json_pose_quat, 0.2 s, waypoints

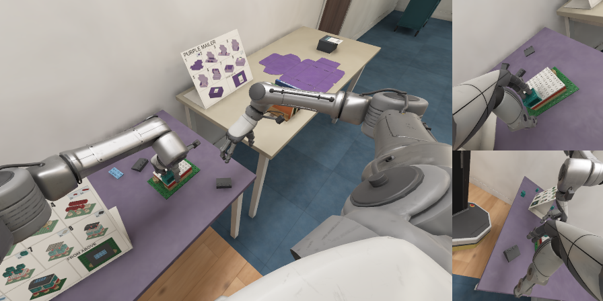R 541 -374 161, 0 0 -100, 0 100 0, 104, tips 9 -10 133, 26 112 135, 7 112 135, -10 44 71. L 612 -122 117, -12 -4 -99, -95 -28 13, 52, tips 14 -21 134, 28 -90 137, 7 -89 137, -11 -44 71. Base. Camera 123 -46 777, 55 -35 -75, -54 -84 0
{"right": {"position": [0.541, -0.374, 0.161], "rotation": [0.000, 0.001, -1.000, -0.001], "gripper": 0.104, "thumb": [0.009, -0.010, 0.133], "index": [0.026, 0.112, 0.135], "middle": [0.007, 0.112, 0.135], "ring": [-0.010, 0.044, 0.071]}, "left": {"position": [0.612, -0.122, 0.117], "rotation": [0.053, 0.798, -0.600, -0.038], "gripper": 0.052, "thumb": [0.014, -0.021, 0.134], "index": [0.028, -0.090, 0.137], "middle": [0.007, -0.089, 0.137], "ring": [-0.011, -0.044, 0.071]}, "base": [0.000, 0.000, 0.000]}

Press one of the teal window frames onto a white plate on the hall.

{"right": {"position": [0.542, -0.345, 0.159], "rotation": [0.000, 0.002, -1.000, -0.002], "gripper": 0.103, "thumb": [0.009, -0.010, 0.132], "index": [0.025, 0.112, 0.135]}, "left": {"position": [0.604, -0.113, 0.141], "rotation": [0.055, 0.797, -0.600, -0.040], "gripper": 0.048, "index": [0.026, -0.084, 0.137], "middle": [0.007, -0.082, 0.136], "ring": [-0.011, -0.044, 0.070]}}
